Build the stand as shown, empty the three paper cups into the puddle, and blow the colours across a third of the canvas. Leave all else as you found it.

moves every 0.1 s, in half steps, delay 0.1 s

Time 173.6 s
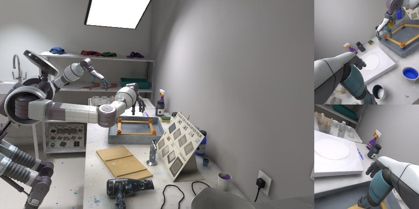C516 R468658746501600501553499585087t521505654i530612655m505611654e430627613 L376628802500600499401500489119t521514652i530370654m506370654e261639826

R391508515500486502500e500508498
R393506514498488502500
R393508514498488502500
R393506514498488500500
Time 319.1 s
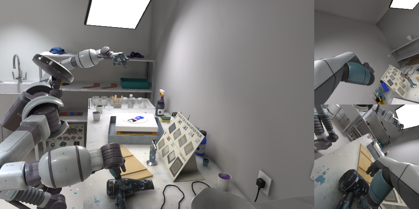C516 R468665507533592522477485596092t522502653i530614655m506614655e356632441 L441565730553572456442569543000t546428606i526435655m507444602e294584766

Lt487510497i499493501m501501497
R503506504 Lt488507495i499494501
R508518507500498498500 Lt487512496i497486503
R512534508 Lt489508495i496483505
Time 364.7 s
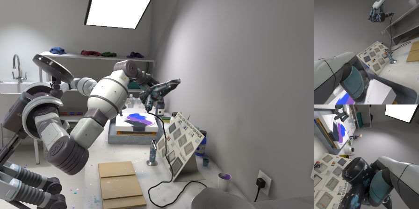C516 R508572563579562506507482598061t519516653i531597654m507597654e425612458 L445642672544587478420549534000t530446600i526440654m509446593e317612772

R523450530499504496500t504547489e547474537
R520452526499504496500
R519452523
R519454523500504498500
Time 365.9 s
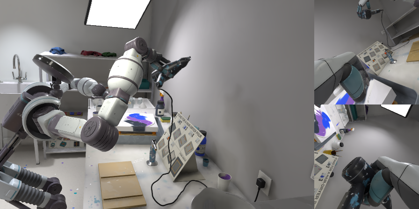C516 R521546577582557501513481597061t520516653i531597654m507597654e448599479 L445642672544587478420549534000t530446600i526440654m509446593e317612772

hold
hold
hold
hold
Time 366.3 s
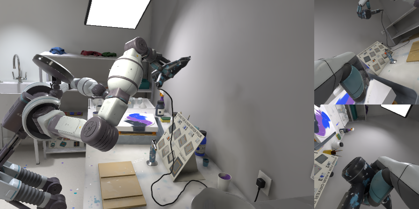C516 R521546577582557501513481597061t520516653i531597654m507597654e448599479 L445642672544587478420549534000t530446600i526440654m509446593e317612772

hold
hold
R498498502
R497498507 B499499499
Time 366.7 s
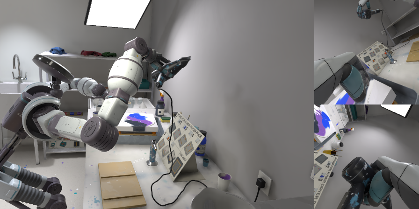C516 R521546577582557501513481597061t520516653i531597654m507597654e448599479 L445642672544587478420549534000t530446600i526440654m509446593e317612772

R499498513t504547489 B499498498
R499498515500498500500 B499497497
R500498520 B498496496
R499498527e508492511 B497495494
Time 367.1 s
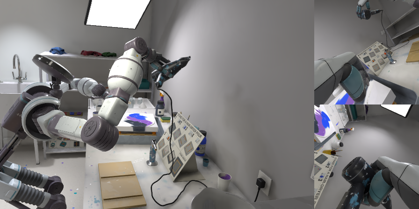C516 R520546577582557501513480597061t521516653i531597654m507597654e448599479 L445642670544587478420549535000t530446600i526440654m509446593e317612771

R499498533498496502500e511490514 B497494493
R496496538e514490518 B496493493
R499498543498496500500 B496492492
R500498547500496500500 B496491491
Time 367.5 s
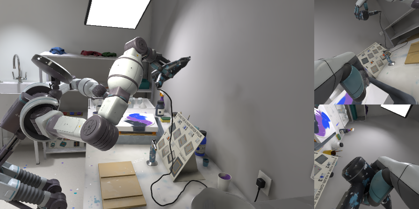C516 R520546577582557501513481597061t522516653i531597654m507596654e449596476 L447642664544587477421549537000t530446600i526440654m509446593e322612767

R500496551500496500500 B495490490
R499498555500496500500 B494489489
R498496560500494500500 B494489488
R497496562500494500500e524484536 B494488487
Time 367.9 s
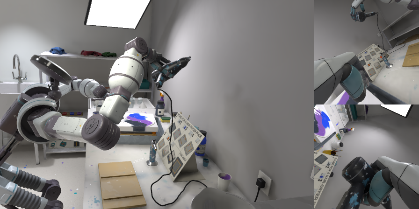C516 R521546578582557500513481597061t522516653i531597654m507596654e450594473 L449642655543587476422549539000t530446600i526440654m509446593e328612762

R500498567500494500500e521482534 B494487487
R498498570498494500500 B493487487
R499500572498494502500 B493487486
R498496576500494500500 B493486485
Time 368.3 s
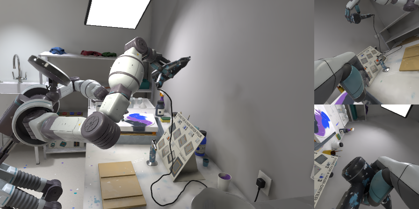C516 R521546578582557501513481597061t522516653i531597654m507596654e451590470 L452642643542587474424549542000t530446600i526440654m509446593e335612755

R498496576500492500500 B492485485
R500498578500492500500e526484546 B492485485
R498498578500494500500e524480548 B492485484
R496498580500494500500e524482548 B492485484
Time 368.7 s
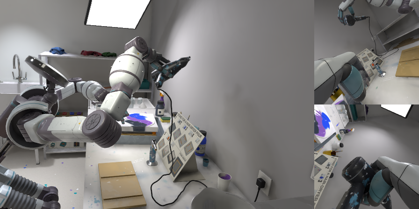C516 R521546578582557501512480597061t522516653i531597654m507596654e452587467 L454642630541587472426549546000t530446600i526440654m509446593e342612746

R499498582500492500500 B492485484
R501496582500492500500 B492485484
R498500580498494500500 B492485484
R498498580500494500500 B492484485
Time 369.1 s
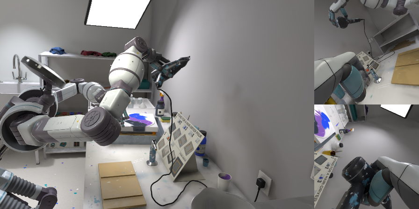C516 R520546579582557501512480597061t522516653i531597654m507596654e452585465 L455642618539587471428549549000t530446600i526440654m509446593e348612740

R496496578500492500500e521484553 B493485485
R498496576500492500500e519484551 B493485485
R499496576500494500500e519486551 B492486485
R499498576500494500500e519488551 B492486485
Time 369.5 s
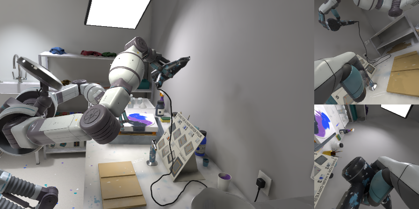C516 R520546579582557501512480597061t522516653i531597654m507596654e451581463 L456642602538587469430549552000t530446600i526440654m509446593e356612729

R496496570500494500500e517486550 L498498500 B493487486
R495498566498494500500 B494487486
R499500566498494500500 B494487487
R501500563500494500500 B494488488
